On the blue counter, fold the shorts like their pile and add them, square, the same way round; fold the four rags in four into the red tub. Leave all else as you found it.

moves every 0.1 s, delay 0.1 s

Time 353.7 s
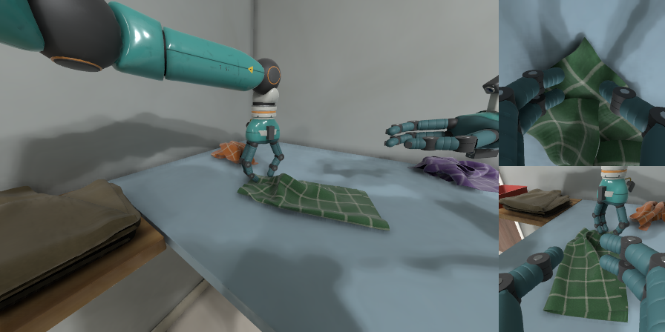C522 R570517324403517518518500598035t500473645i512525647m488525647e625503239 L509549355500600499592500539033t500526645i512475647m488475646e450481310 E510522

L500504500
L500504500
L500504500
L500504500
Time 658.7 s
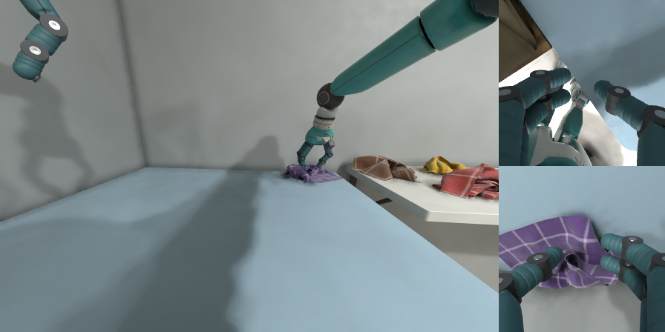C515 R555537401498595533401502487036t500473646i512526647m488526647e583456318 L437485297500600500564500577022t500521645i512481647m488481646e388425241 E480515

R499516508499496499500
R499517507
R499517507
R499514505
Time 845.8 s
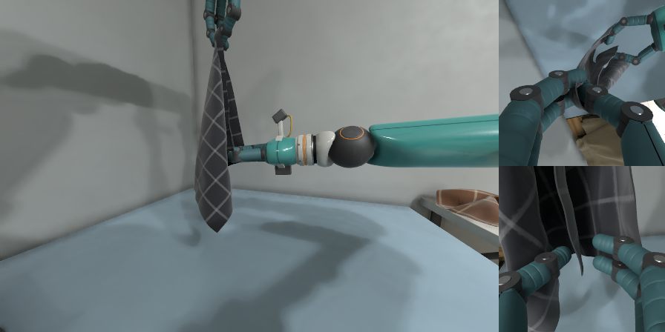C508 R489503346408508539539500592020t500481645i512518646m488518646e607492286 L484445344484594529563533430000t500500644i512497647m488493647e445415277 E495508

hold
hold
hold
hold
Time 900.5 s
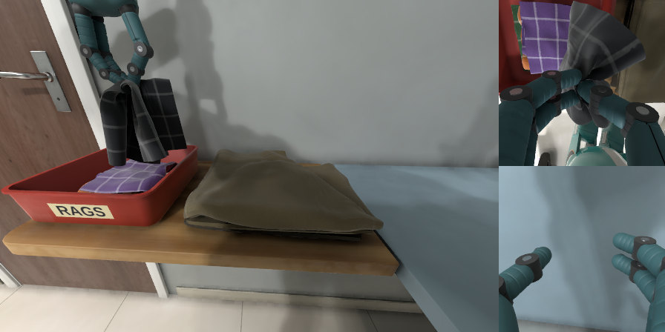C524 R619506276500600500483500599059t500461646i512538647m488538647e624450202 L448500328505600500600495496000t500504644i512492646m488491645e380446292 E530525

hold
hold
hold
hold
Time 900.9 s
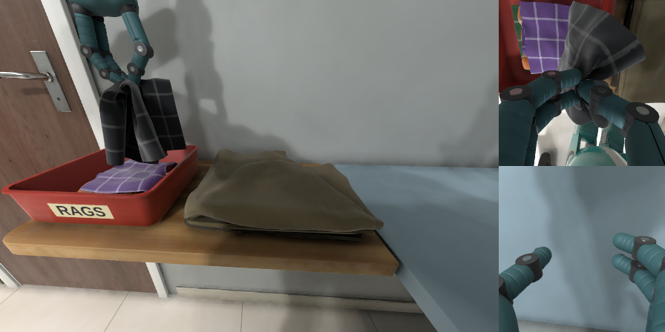C524 R619506276500600500483500599059t500461646i512538647m488538647e624450202 L449500329505600500600495496000t500504644i512492646m488491645e380446292 E530525

hold
hold
hold
hold
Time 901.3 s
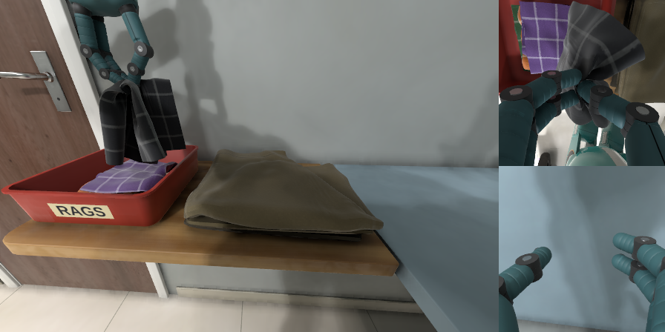C524 R618506276500600500483500599059t500461646i512538647m488538647e624450202 L449500329505600500600495496000t500504644i512492646m488491645e380446293 E530525

hold
hold
L500503500500500499500
L500506500
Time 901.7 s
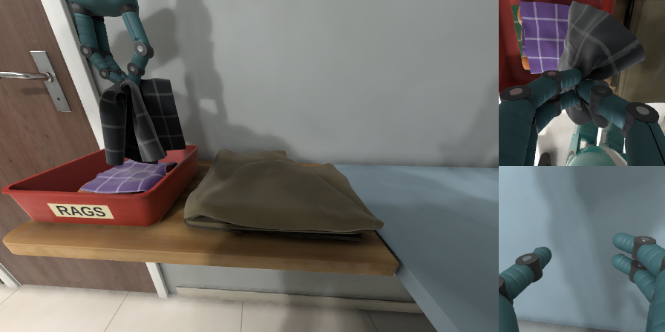C524 R618506276500600500483500599059t500461646i512538647m488538647e624450202 L449500329505600500600495496000t500504644i512492646m488491645e380446293 E530525

L500510500500500498500
L500513500500500497500
L500514500500500497500
L500514500500500497500
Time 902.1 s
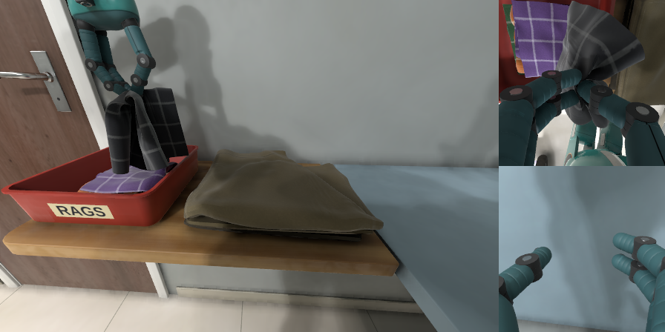C524 R618506276500600500483500599059t500461646i512538647m488538647e624450202 L449505329509600500600491496000t500504644i512492646m488491645e379446291 E530525

L498514500500500495500e493508492
L495513500500500492500
L492511500500500492500
L490509500500499494500
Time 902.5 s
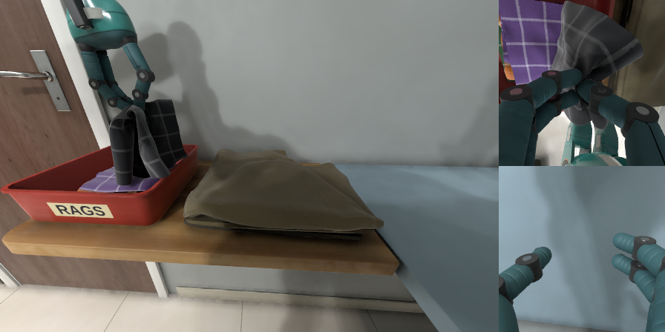C524 R618505276500600500483500599059t500461646i512538647m488538647e624450202 L448510329518598500598482496000t500504644i512492646m488491645e376449288 E530525

L489507501500499496500
L487505501500500497500
L486505501
L487505500500500498500
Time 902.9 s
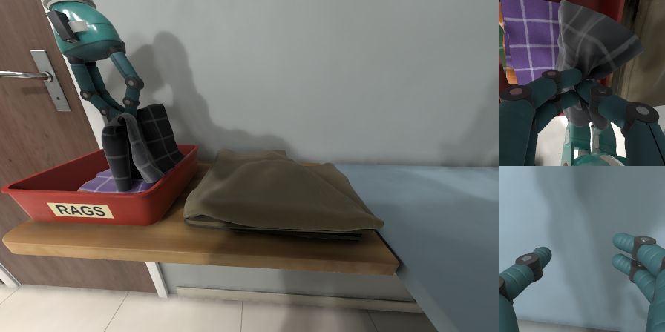C524 R619505276500600500483500599059t500461646i512538647m488538647e624450202 L442513329524597500597476497000t500504644i512492646m488491645e372451281 E530525

L487506500
L487506500500500499500
L488507501
L489508501
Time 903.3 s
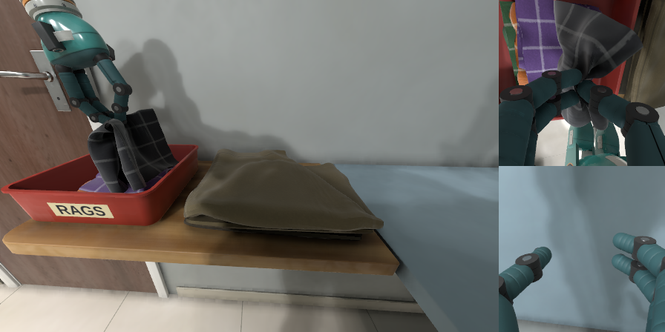C524 R619505276500600500483500599059t500461646i512538647m488538647e624450202 L437516329526597499597474497000t500504644i512492646m488491645e370453276 E530525

L489509500
L489509500e497505494
L488509500
L489509501
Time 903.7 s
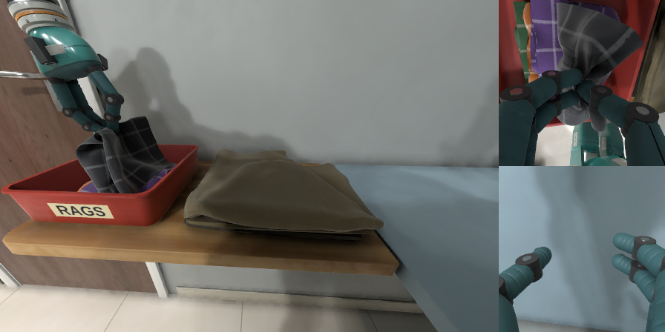C524 R618505276500600500483500599059t500461646i512538647m488538647e624450202 L432520329526597499597474497000t500504644i512492646m488491645e369454273 E530525

L491510500
L492511500
L492512501
L492512501
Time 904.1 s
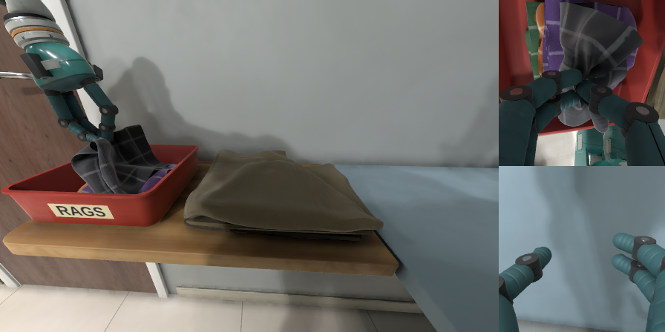C524 R618506276500600500483500599059t500461646i512538647m488538647e624450202 L428525329526597499597474497000t500504644i512492646m488491645e368455271 E530525

L493511501
L493512500
L494513500
L496512500e500503501
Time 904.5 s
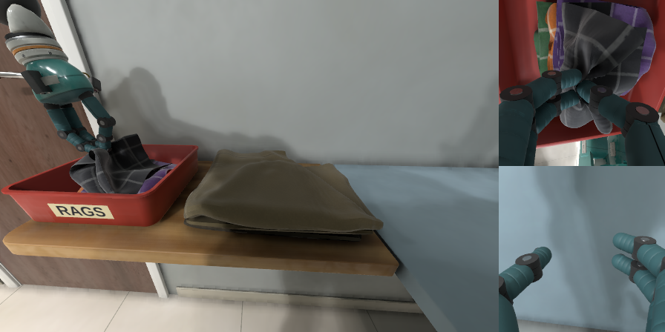C524 R618506276500600500483500599059t500461646i512538647m488538647e624450202 L425530329526597499597474497000t500504644i512492646m488491645e368455271 E530525

L497510500
L497507500
L498504500
hold
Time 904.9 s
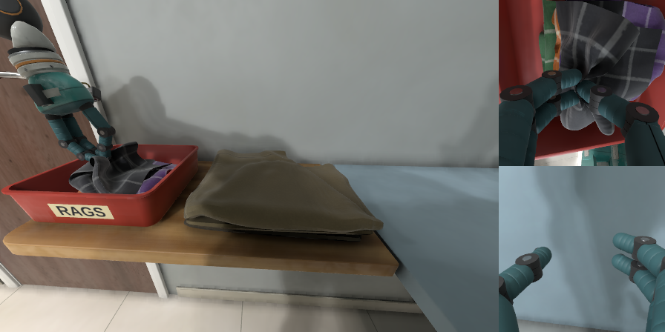C524 R619506276500600500483500599059t500461646i512538647m488538647e624450202 L423534329526597499597474497000t500504644i512492646m488491645e368456271 E530525

hold
hold
L501497500
L502493500
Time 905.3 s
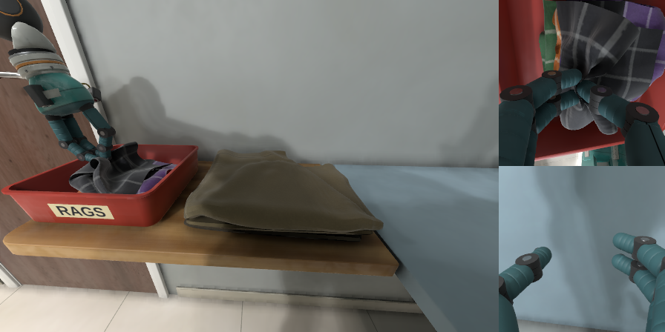C524 R618506276500600500483500599059t500461646i512538647m488538647e624450202 L423534329526597499597474497000t500504644i512492646m488491645e368456271 E530525

L504489500500500499500
L505486500
L505485499499500499500
L505485500499500498500
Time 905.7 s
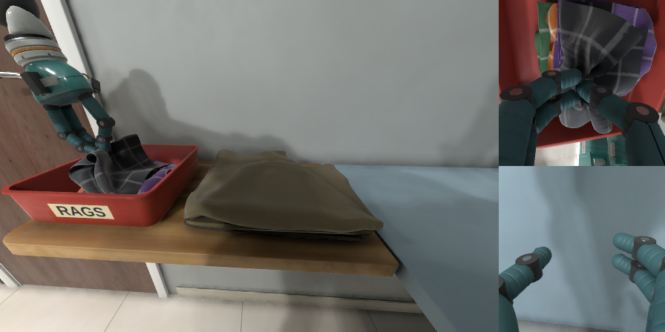C524 R618506276500600500483500599059t500461646i512538647m488538647e624450202 L425529329527596499596473497000t500504644i512492646m488491645e368455270 E530525

L505485500
L505485500500500499500e499504498
L506486500
L508487499500500499500
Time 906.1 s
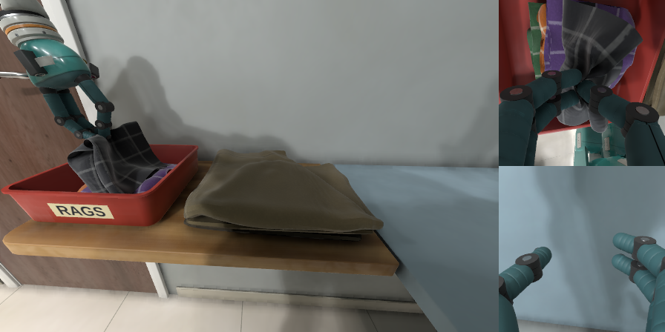C524 R618506276500600500483500599059t500461646i512538647m488538647e624450202 L427522329529596499596471497000t500504644i512492646m488491645e368456270 E530525

L509487500
L509487500
L509487500
L509488499500501499500
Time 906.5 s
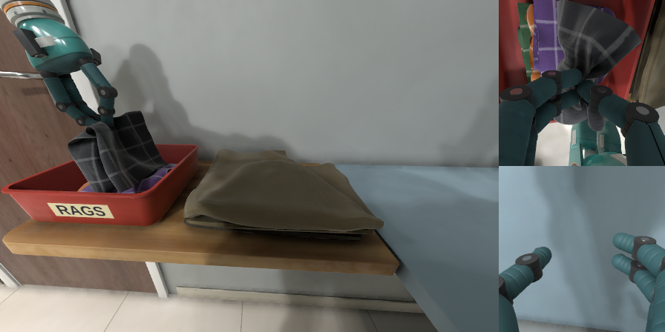C524 R619505276500600500483500599059t500461646i512538647m488538647e624450202 L431516329529596499596471497000t500504644i512492646m488491645e368455271 E530525

L510488499
L510487500
L509487500
L510487500
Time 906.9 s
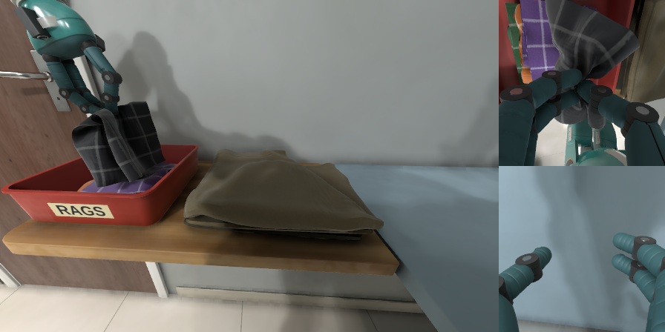C524 R619505276500600500483500599059t500461646i512538647m488538647e624450202 L435511329530595499595470496000t500504644i512492646m488491645e369454273 E530525

L510488500
L509488500500500499500
L510489499
L512491499500500499500e503501508
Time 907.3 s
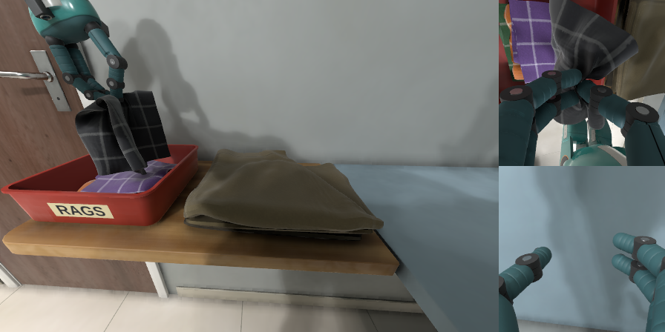C524 R618505276500600500483500599059t500461646i512538647m488538647e624450202 L439505329531595499595469496000t500504644i512492646m488491645e370453275 E530525

L514494500499500498500
L515495500
L515496499500500498500
L515496499
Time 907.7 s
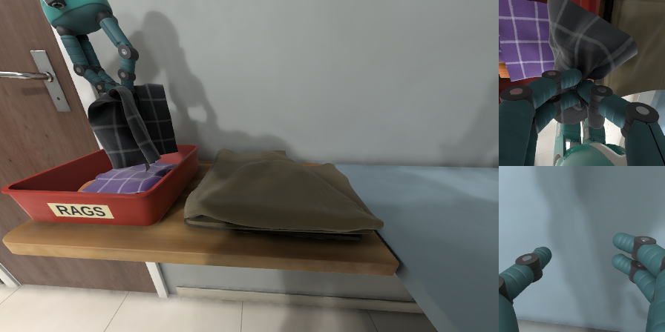C524 R619505276500600500483500599059t500461646i512538647m488538647e624450202 L446503329532595498594467496000t500504644i512492646m488491645e371452279 E530525

L515495499500500498500
L515495500500500498500
L515496500500500498500
L514496499500500498500
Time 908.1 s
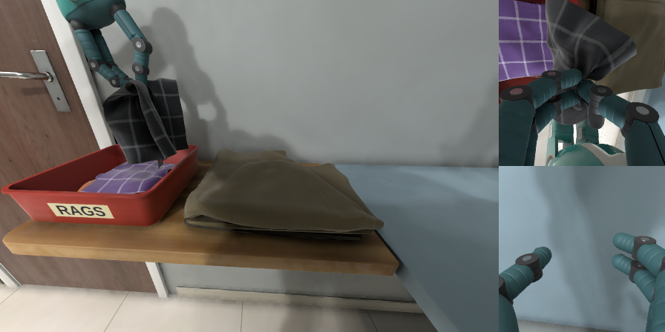C524 R619505276500600500483500599059t500461646i512538647m488538647e624450202 L453501329535594499594465496000t500504644i512492646m488491645e373451283 E530525

L511496499500499498500
L508497500
L505499500500500499500
hold
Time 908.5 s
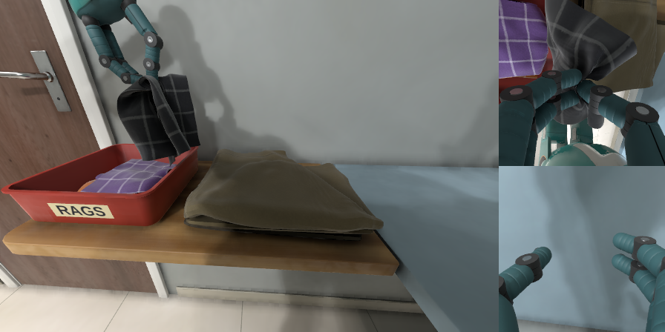C524 R619505276500600500483500599059t500461646i512538647m488538647e624450202 L457499328537593499593463497000t500504644i512492646m488491645e375449285 E530525

hold
hold
hold
hold
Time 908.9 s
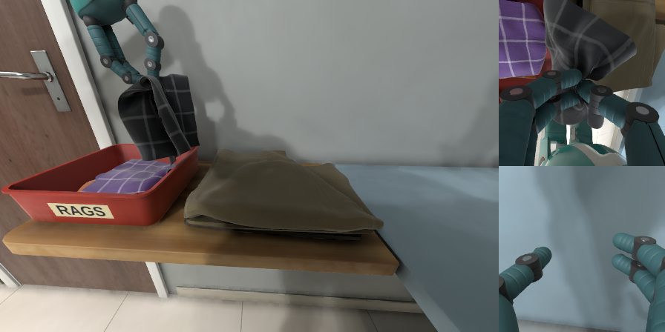C524 R619505276500600500483500599059t500461646i512538647m488538647e624450202 L457499328538593499593462497000t500504644i512492646m488491645e375449285 E530525

hold
hold
hold
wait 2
L503499500
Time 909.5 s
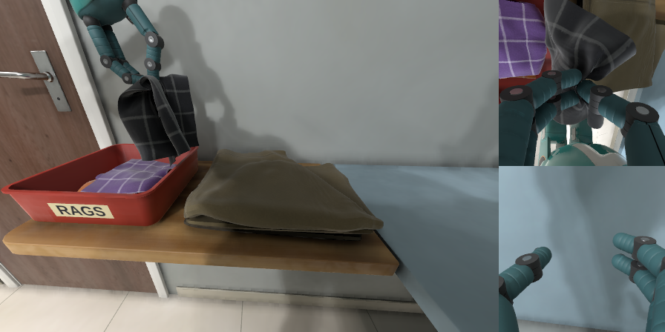C524 R619505276500600500483500599059t500461646i512538647m488538647e624450202 L457499328538593499593462497000t500504644i512492646m488491645e375449285 E530525

L506499500
L510498500
L513498500
L515498499
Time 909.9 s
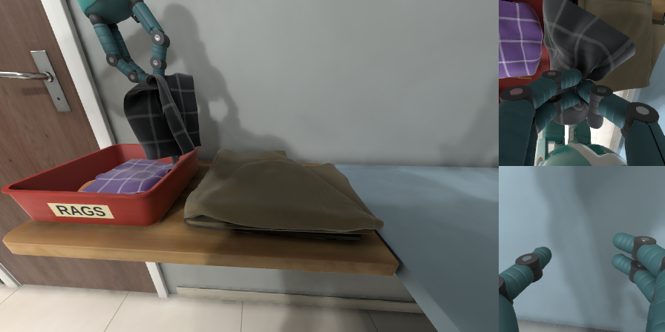C524 R619505276500600500483500599059t500461646i512538647m488538647e624450202 L461499328538593499593462497000t500504644i512492646m488491645e376449287 E530525

L514499499
L511502500500500499500
L507506500500500498500
L504511500500500496500
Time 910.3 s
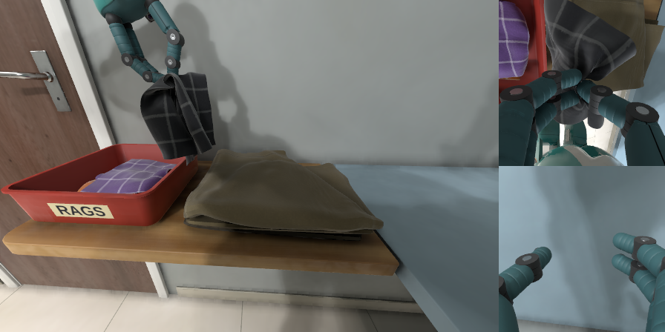C524 R619505276500600500483500599059t500461646i512538647m488538647e624450202 L466499328538592499592462497000t500504644i512492646m488491645e379447291 E530525

L502513500500500495500
L501514500500500495500
L500514500500500496500
L497513500500500497500
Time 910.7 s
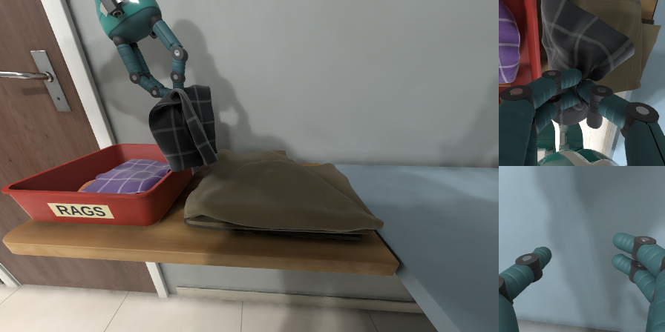C524 R618505276500600500483500599059t500461646i512538647m488538647e624450202 L467505328544590498590456497000t500504644i512492646m488491645e378447290 E530525

L494511500500500497500
L491509500
L489507501500500499500e494506492
L488507501500500499500e493508491
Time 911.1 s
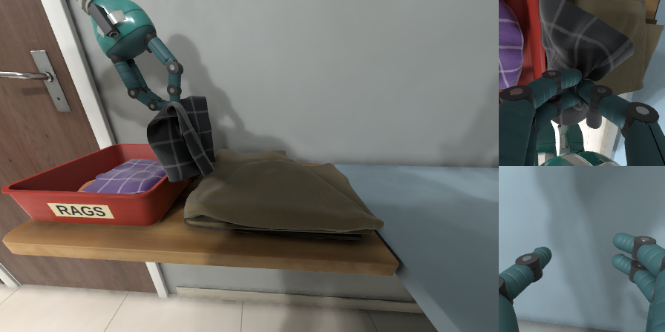C524 R618505276500600500483500599059t500461646i512538647m488538647e624450202 L464509328547588498588453497000t500504644i512492646m488491645e376449287 E530525

L488507501500500498500
L487507500
L487508500
L487507501
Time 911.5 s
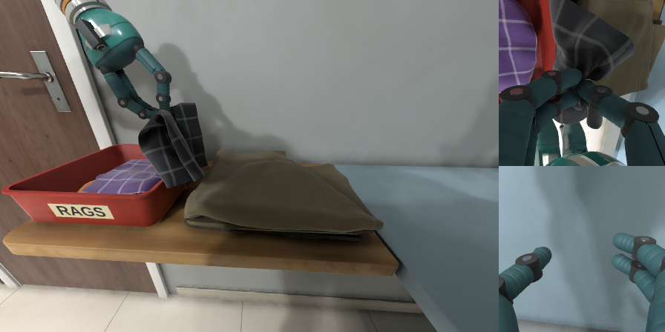C524 R619506276500600500483500599059t500461646i512538647m488538647e624450202 L459513328549587498587451497000t500504644i512492646m488491645e373452283 E530525

L487507501
L487507500
L488506500
L488506501
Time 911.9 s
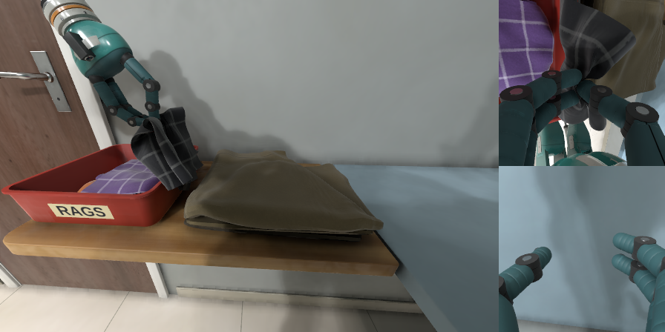C524 R618506276500600500483500599059t500461646i512538647m488538647e624450202 L453516328549587498587451497000t500504644i512492646m488491645e371453279 E530525

L487507501
L487507500
L487506500
L487506500
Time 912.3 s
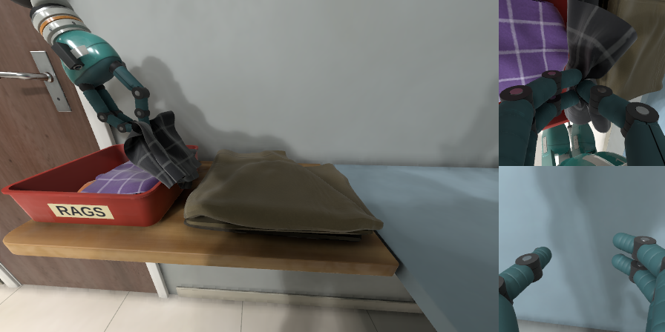C524 R618506276500600500483500599059t500461646i512538647m488538647e624450202 L448519329549587498587451497000t500504644i512492646m488491645e370454276 E530525

L488507501
L488507501
L487507500
L487507500
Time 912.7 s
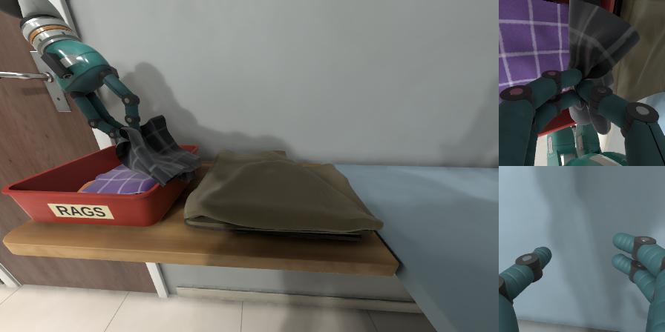C524 R619506276500600500483500599059t500461646i512538647m488538647e624450202 L442522329549587498587451497000t500504644i512492646m488491645e369454273 E530525

L488507501e498506495
L488507501
L488507500
L488507500
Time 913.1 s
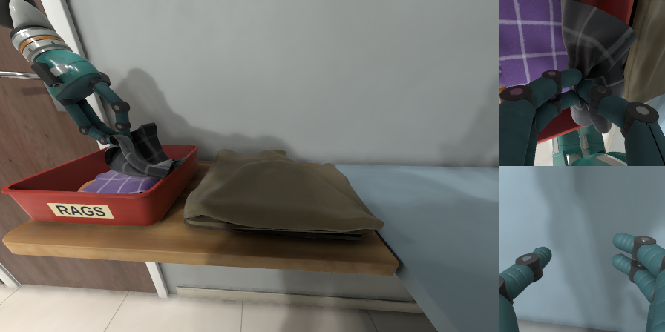C524 R619505276500600500483500599059t500461646i512538647m488538647e624450202 L437525329549587498587450497000t500504644i512492646m488491645e368456270 E530525

L488507500e499497496
L487507501e500493497
L487507501e500495497
L488507500e500499498
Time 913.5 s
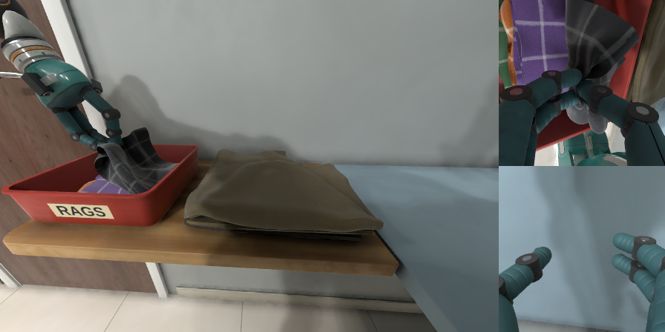C524 R619506276500600500483500599059t500461646i512538647m488538647e624450202 L431528329549587498587451497000t500504644i512492646m488491645e367455268 E530525

L488507501e500497498
L487507501e501494500
L488507500e500495498
L491505500
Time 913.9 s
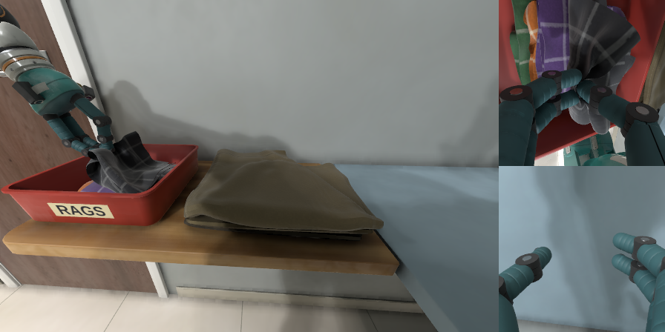C524 R619505276500600500483500599059t500461646i512538647m488538647e624450202 L425531329550587498587450497000t500504644i512492646m488491645e367453268 E530525

L493504500
hold
hold
hold
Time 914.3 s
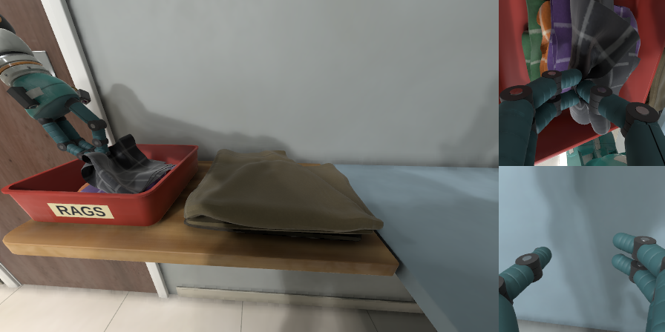C524 R619506276500600500483500599059t500461646i512538647m488538647e624450202 L423532329549587498587450497000t500504644i512492646m488491645e367453267 E530525

hold
L498502500500500501500
L496504500500500502500
L495506501500500503500
L495507501501500504500
L494508500501499507500
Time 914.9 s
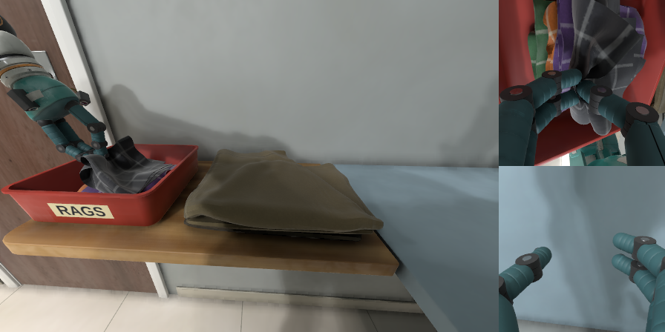C524 R619506276500600500483500599059t500461646i512538647m488538647e624450202 L421534330546589498588454497000t500504644i512492646m488491645e368452268 E530525

L495508500500499509500
L497506500500500509500
L498504500500500507500
L498502500500500504500
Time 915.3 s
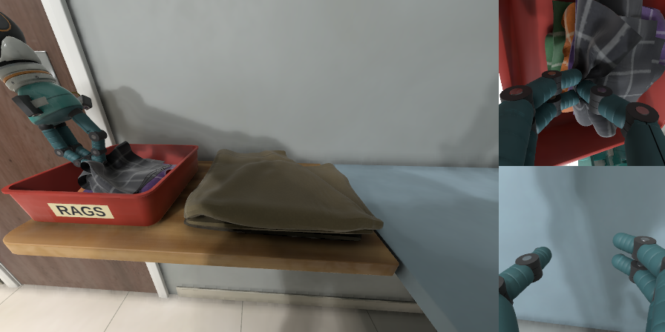C524 R619506276500600500483500599059t500461646i512538647m488538647e624450202 L419537330536593499593464497000t500504644i512492646m488491645e369450270 E530525

hold
L500500500
hold
Li500520490
L500500500500500501500t500484490i500513494m500513494
L500500500500500502500t500502498i500499499m500499499
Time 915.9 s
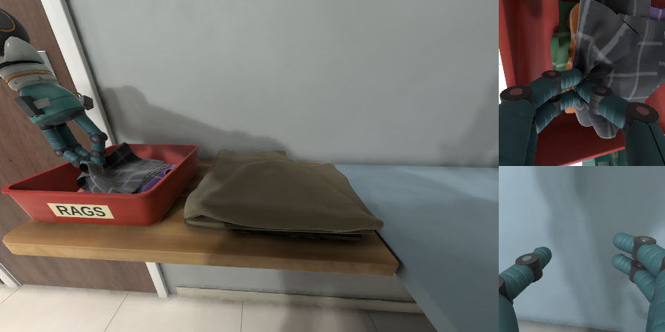C524 R619506276500600500483500599059t500461646i512538647m488538647e624450202 L419538330533594499594467497000t500504644i512492646m488491645e369450271 E530525

Lt500515501i500489501m500490501
L500501500500500501500t500517501i500487501m500488501
L499501500500500502500t500515502m500489502
Lt500507501m500495501
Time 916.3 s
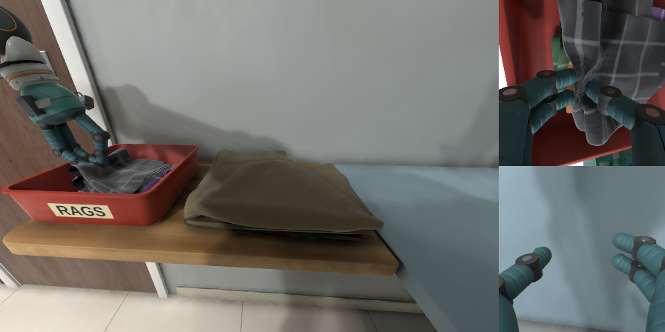C524 R618506276500600500483500599059t500461646i512538647m488538647e624450202 L419538330531595499595469497014t500515645i512485646m488484646e369449271 E530525

L500500500500500502500t500501500i500499500
hold
L500500500500500502500
hold
